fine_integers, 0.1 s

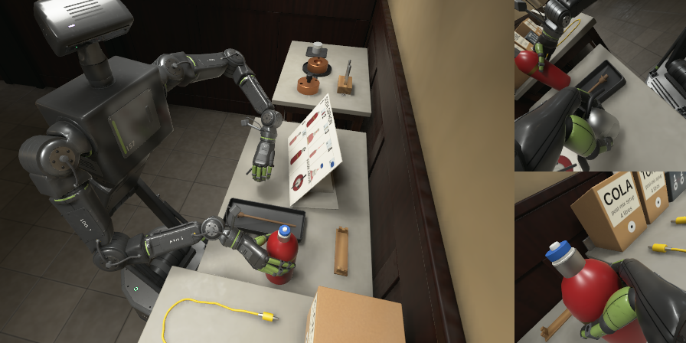R 581 -28 143, 65 64 -41, 71 -71 1, 90, tips 15 -7 124, 21 102 125, 4 95 126, -13 97 122, -28 99 105. L 358 280 86, -1 0 -100, -15 99 0, 41, tips 15 -19 124, 21 -76 126, 3 -75 126, -13 -68 122, -27 -70 109. Base. Camera 698 -476 966, -29 63 -72, 90 43 1
58120,-2824,14263,-21627,-9050,-14046,9021,1458,-656,12393,2092,10201,12514,414,9529,12648,-1295,9657,12228,-2765,9890,10519,35758,28008,8649,2357,-31250,11,4112,1497,-1935,12426,2135,-7604,12557,344,-7490,12555,-1260,-6800,12203,-2724,-6997,10948,0,0,0

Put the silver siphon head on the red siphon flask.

58127,-2792,14223,-21629,-9027,-13985,7504,1620,3256,12494,2086,8810,12828,406,7581,12463,-1279,8971,12302,-2753,9902,10551,37468,25613,12429,3173,-31167,28,2622,1844,-5337,11338,2043,-5329,12036,432,-6228,12143,-1262,-6794,12207,-2716,-6983,10947,-1,1,1
